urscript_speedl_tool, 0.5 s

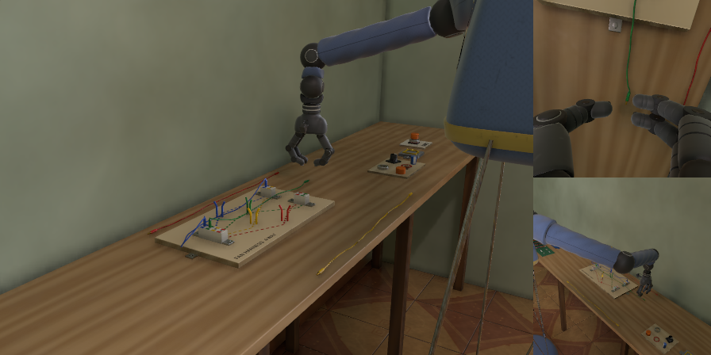R 145 535 1804, -1 100 0, -88 -1 47, 28, tips 0 -26 158, 15 24 160, -15 25 160. Base. Camera 604, 0 31 95, 100 0 0

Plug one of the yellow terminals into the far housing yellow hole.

speedl(in_tool([-0.046, -0.248, -0.031, 0.01, 0.00, -0.11]), a=5)
rq_move(208)
set_thumb([0.000, 0.000, 0.000])
set_index([0.000, 0.000, 0.000])
set_middle([0.000, 0.000, 0.000])
set_base([0.000, 0.000, 0.000])
